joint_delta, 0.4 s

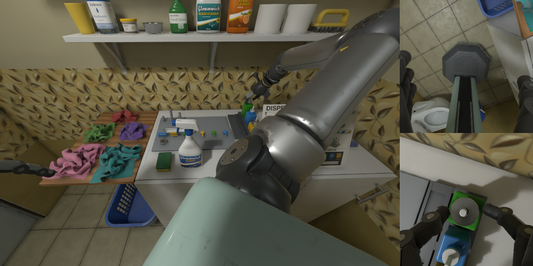R joints 37 132 -81 84 -23 29 -160, 187 -873 1008, 39 -31 -87, -59 -81 2, 41, tips 0 -30 145, 23 98 133, 0 28 147, -23 103 129. L joints 142 10 -117 96 -69 50 -98, 485 29 1132, 0 0 -100, 0 -100 0, 126, tips 0 76 145, 23 -74 147, 0 -74 147, -23 -74 147. Torso joints 676. Base. Head -61 42. Camera 93 -76 1409, 36 -64 -68, -87 -49 0

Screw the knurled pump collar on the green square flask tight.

R501499499499501500500491t500505500i500505495m500495500r500500500 B500500500
